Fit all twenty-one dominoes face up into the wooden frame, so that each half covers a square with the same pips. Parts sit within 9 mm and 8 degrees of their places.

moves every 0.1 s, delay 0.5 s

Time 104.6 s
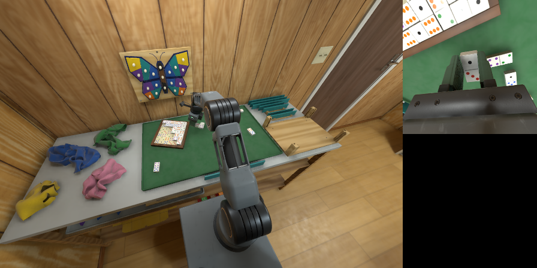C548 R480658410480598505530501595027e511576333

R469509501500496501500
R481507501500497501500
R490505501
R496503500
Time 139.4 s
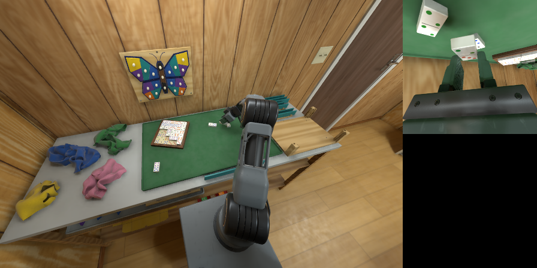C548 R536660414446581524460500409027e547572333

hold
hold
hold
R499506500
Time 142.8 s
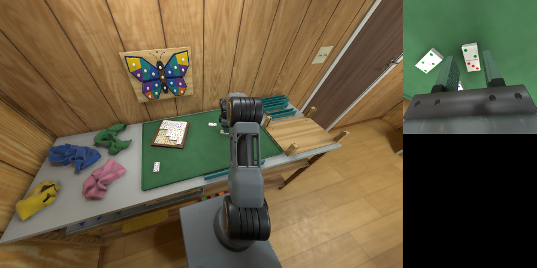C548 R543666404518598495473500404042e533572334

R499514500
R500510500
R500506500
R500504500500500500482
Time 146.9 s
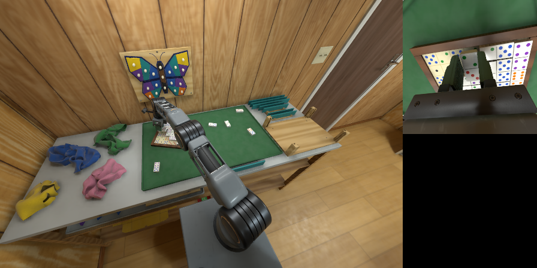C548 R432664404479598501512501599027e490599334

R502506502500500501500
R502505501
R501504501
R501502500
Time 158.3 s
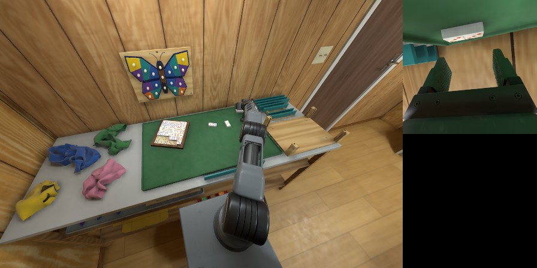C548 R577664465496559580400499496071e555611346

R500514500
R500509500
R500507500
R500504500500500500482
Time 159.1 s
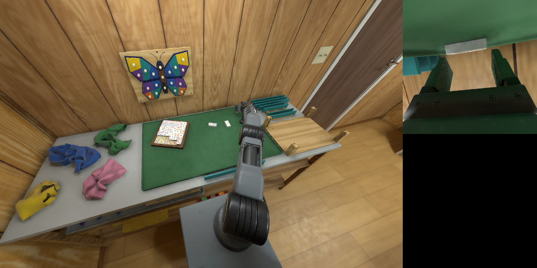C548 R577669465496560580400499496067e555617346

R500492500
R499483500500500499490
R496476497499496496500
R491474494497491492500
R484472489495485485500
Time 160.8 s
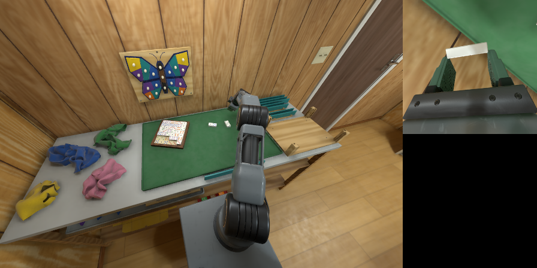C548 R551652448490581558469553421056e542581339

R468507478495461475500
R469507479495461475500
R469506478495461475500
R468502478495461476500
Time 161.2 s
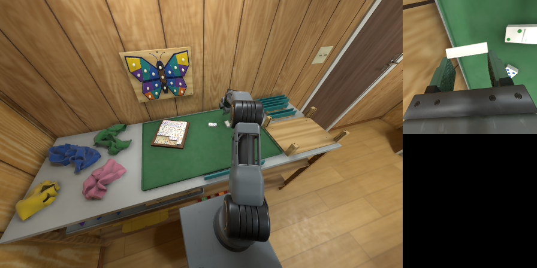C548 R537654438496589546538544419056e535575336

R468498478494461476500
R468495479494461475500
R468495479495461475500
R468494478495461475500
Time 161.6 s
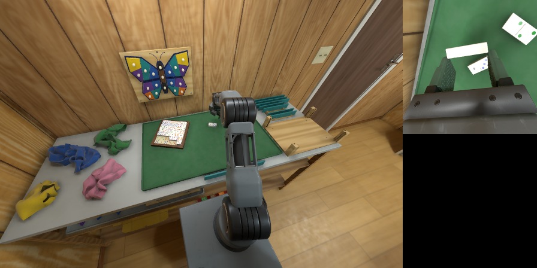C548 R523657428505592539589513457056e526571333

R469494478495461476500
R469494478495461476500
R468495478495461475500
R468496478496462474500
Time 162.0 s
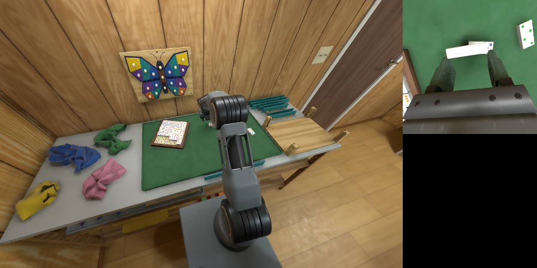C548 R511656420515591538598480509056e519567329

R468497479496462474500
R469498479496462474500
R469499478497462474500
R469500478498462473500
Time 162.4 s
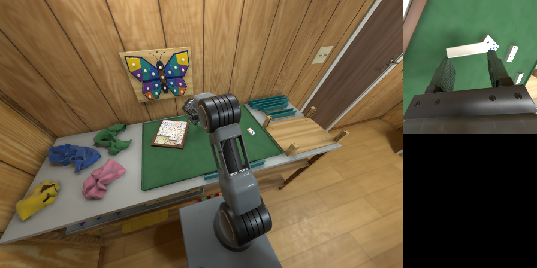C548 R497654410524587544562451562056e512563322

R468501479498463473500
R468504479499463473500
R469506479500464473500
R472509480501467475500
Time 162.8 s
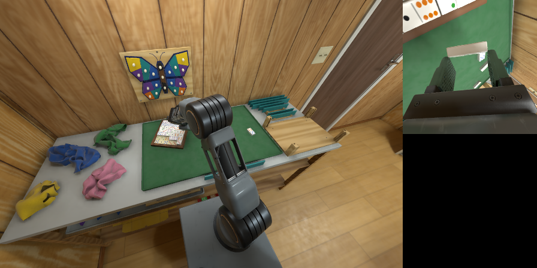C548 R483652400528579555494445583056e505561316

R475511483502471478500
R480513486502477482500
R485512490501484487500
R491510494501490492500
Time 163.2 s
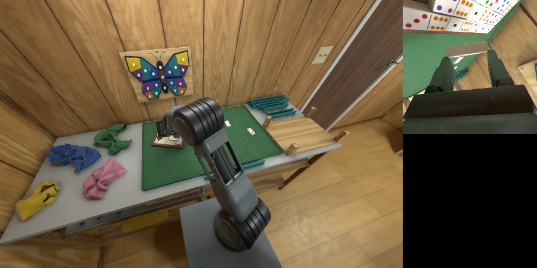C548 R467653390522568570424467556056e497560309

R495507497500494496500
R498503499500497498500
hold
hold
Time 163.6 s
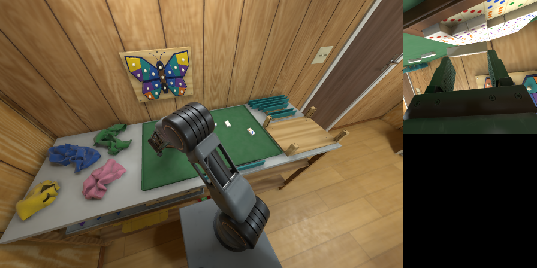C548 R458657383513561578403492523056e492562307

R501504499
R501508498
R502508499
R502506501
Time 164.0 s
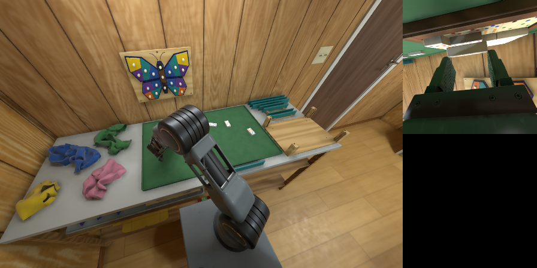C548 R455661381510560580401500512056e490563307

R502505502
R501504501
hold
R500501500500500500511
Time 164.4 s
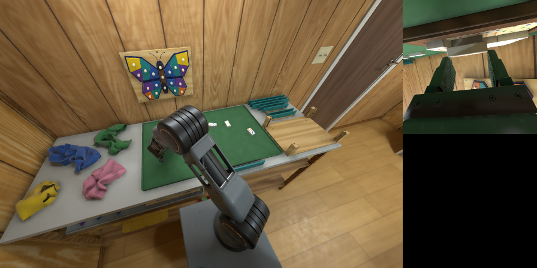C548 R455663381510560579401500512056e489565308

hold
hold
hold
hold
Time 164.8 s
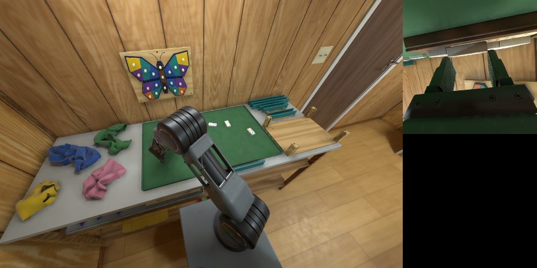C548 R456665381510560579401500512056e489565309

hold
R500499500
R500494500
R502489500500501500475
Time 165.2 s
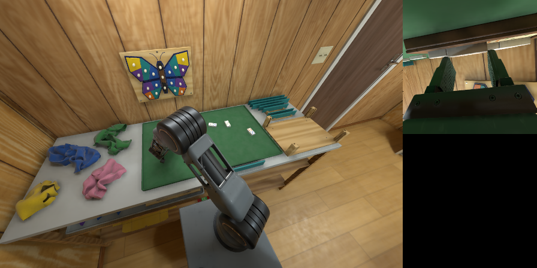C548 R456665381510560579401500512063e489566309

R509485501498505501500
R517483503496510501500
R530489506494517501500
R542497509492524502500
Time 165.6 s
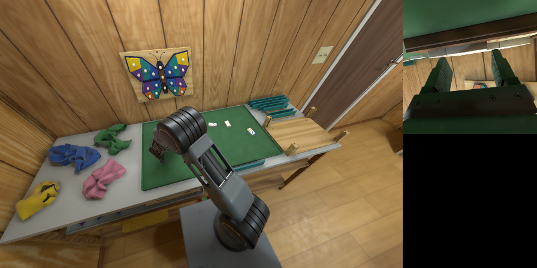C548 R456664381510560579401500512067e489565309

R553501511490530504500
R560501512489535506500
R563501512490536508500
R563502512491537509500
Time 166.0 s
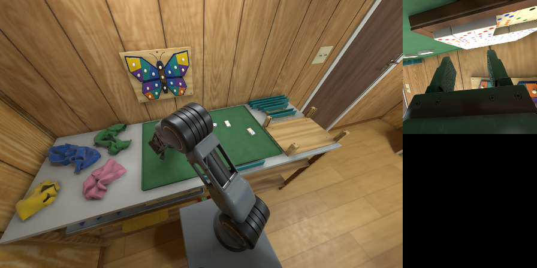C548 R463658383521564574404500527045e494561308

R564502512492537511500
R563502512493536512500
R563502512495536512500
R562502512497537512500
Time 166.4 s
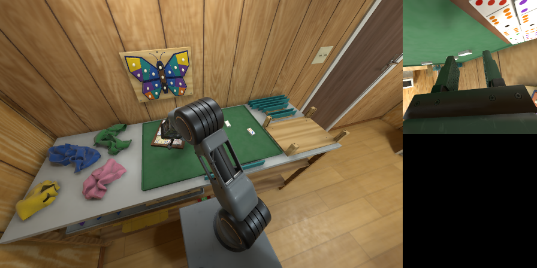C548 R488658388545577546428500570042e502561314

R563502512499537513500
R563502512501536513500
R563502512503536512500
R563502512504536512500
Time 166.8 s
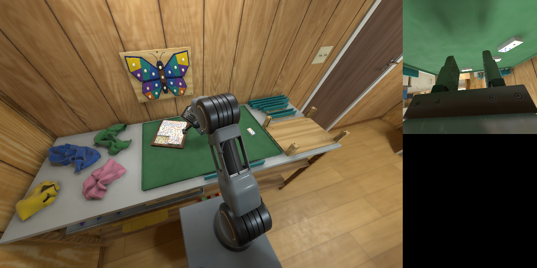C548 R516659393546588511476500597042e515563324

R563503512506536511500
R562504512507535510500
R557506511508532509500
R550508510508529507500
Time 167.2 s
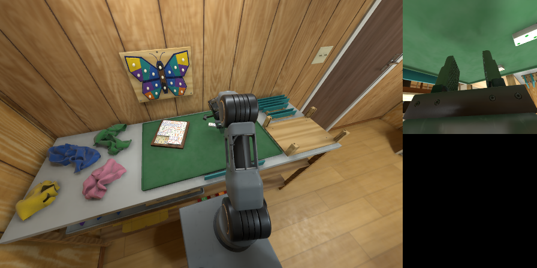C548 R540660398530595492526500597042e527566329

R539510508507523504500
R529511506506516502500
R518508503504510501500
R510505502502506501500
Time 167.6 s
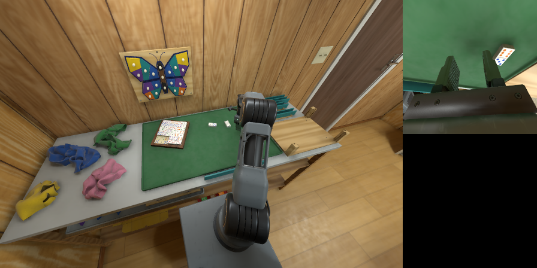C548 R571662404506599491576502565042e549575334

R504503501
hold
hold
hold
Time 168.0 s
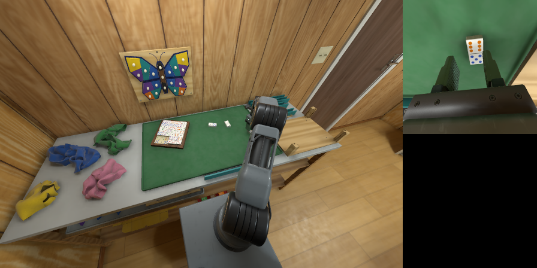C548 R584666407499600499591501542042e557580335

hold
R500506500500500500496
R500513500
R500514500500501500500
R500510500
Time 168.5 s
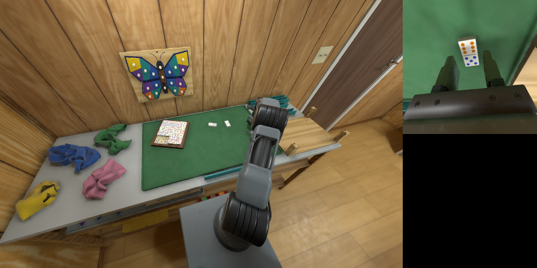C548 R585667407499600500592501540042e558581335

R499506500
R499504500500500500482
R500502500
hold
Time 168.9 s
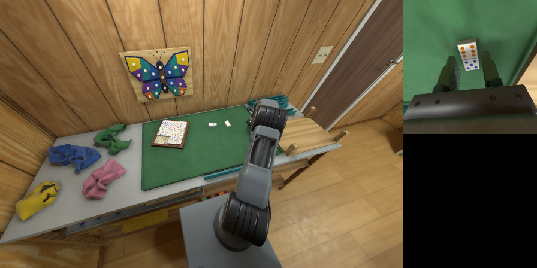C548 R585671407499600500592501540038e558583336

hold
R500499500
R500492500
R499484499500500500490
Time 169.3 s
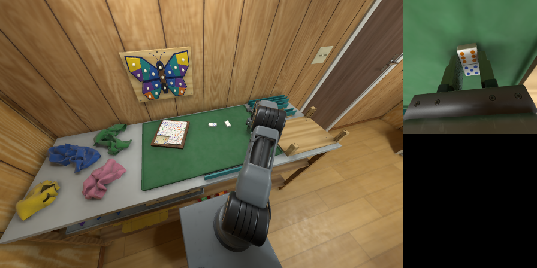C548 R585673407499600500592501539027e558584337

R492478498
R483476498500501500500
R470476496500503500500
R459479493500505500500
R448487492500506500500
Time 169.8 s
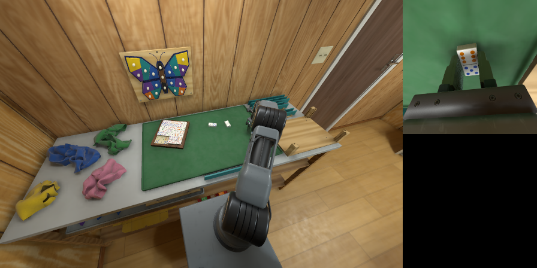C548 R585671407499600500592501539027e558582335

R441496491499506500500
R438500491499507500500
R438500491500507501500
R439500490500506501500
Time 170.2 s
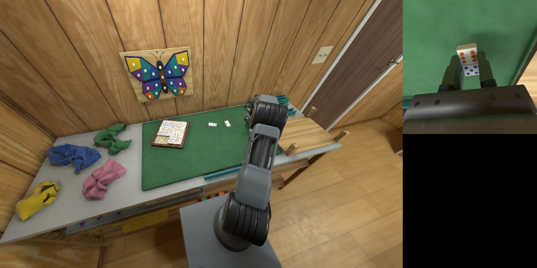C548 R575661405499600500593501536027e551572331

R438500490500506500500
R438500491500507500500
R438500491500507501500
R439500491500507501500
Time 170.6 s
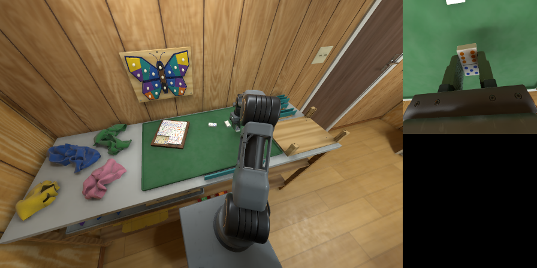C548 R550659401500600499596500527027e539565328

R438499491500506501500
R438500491500506501500
R438500491500507500500
R439500491500507500500
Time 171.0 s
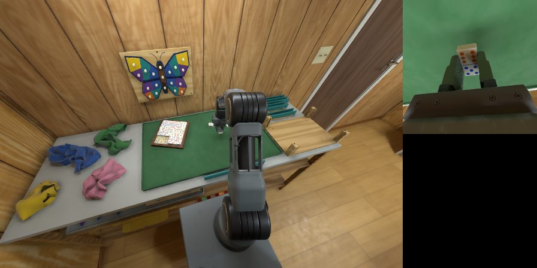C548 R522659397500600500599500517027e527562325

R439500491500506501500
R439501491500506501500
R439502491500507500500
R444504492500506500500
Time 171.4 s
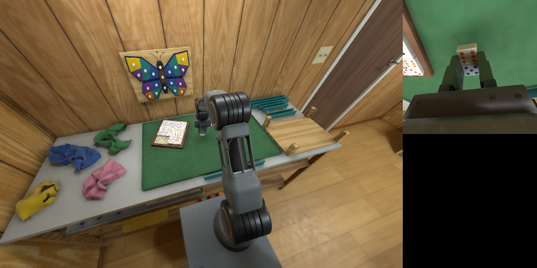C548 R495659393500600500600500507027e515563324

R452507493500505501500
R462509494500504501500
R471509495500503501500
R482507498500502501500
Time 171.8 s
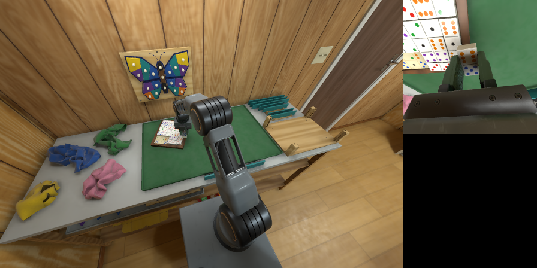C548 R468659389500600500600500497027e502568323

R491505499
R496503500
hold
hold
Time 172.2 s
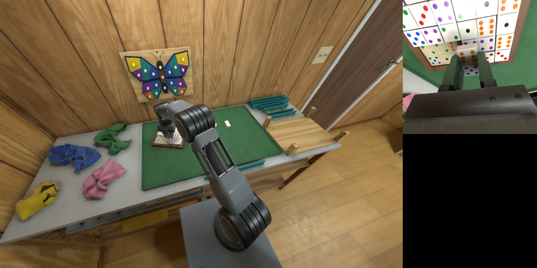C548 R448662385500600499599500489027e493576324

hold
R501504500
R501508501
R502508502
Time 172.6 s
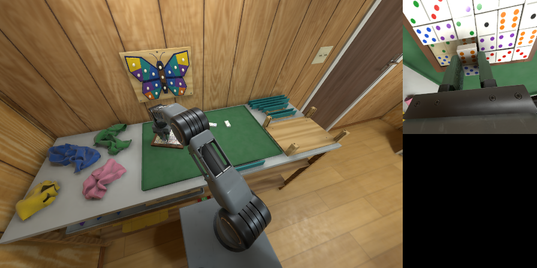C548 R444664385499600499599501488027e492578324

R502506502
R502505501
R501504501
hold
R501501500500501500511
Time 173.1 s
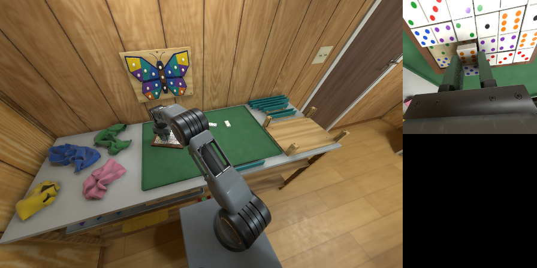C548 R445667385499600499599500488027e492579325

hold
R500500500
hold
hold
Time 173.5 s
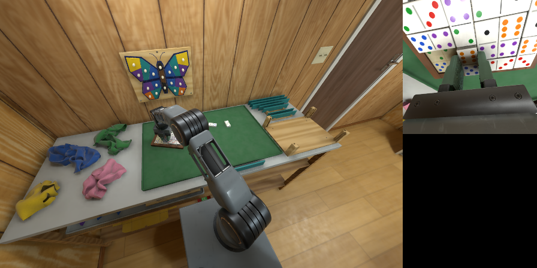C548 R445669386499600499599501488027e491580326

hold
R500499500
R500494500
R501489500500499500504
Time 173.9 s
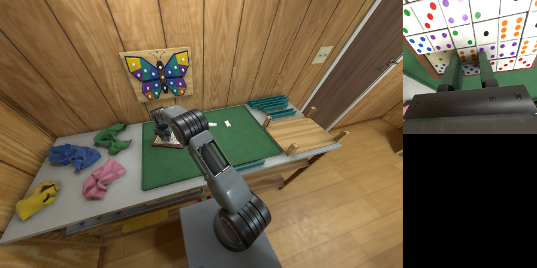C548 R445669386499600499599501487038e491580326

R508484503
R518482507500498500500
R531488512500497500500
R542496516500496499500
R553500521500495499500
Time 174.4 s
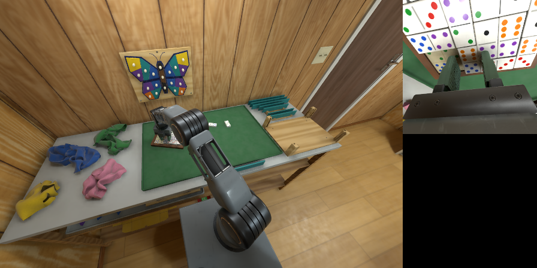C548 R445667386499600499599501488038e492578325

R560500524500494500500
R563500524500493500500
R563500524500493500500
R563500524500494500500
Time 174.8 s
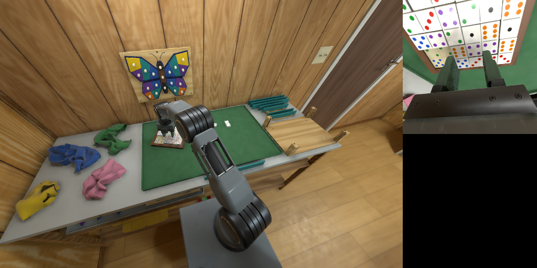C548 R455661390499600499600501491042e499574326

R563500525500494499500
R563500525500494499500
R563500524500494500500
R563501524500493500500
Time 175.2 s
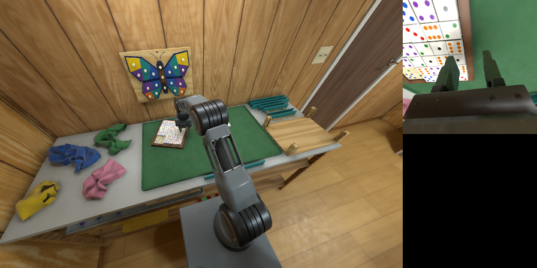C548 R478661399499600499600501500042e508572329

R562503524500493499500
R557505523501494499500
R550507520501495500500
R539509515500497500500
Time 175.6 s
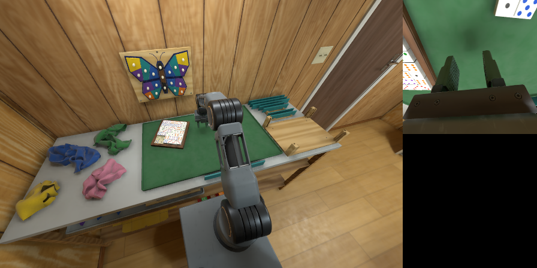C548 R509661411499600499599501510042e524575336

R529510511500498499500
R518508508500498499500
R510505505
R504503502
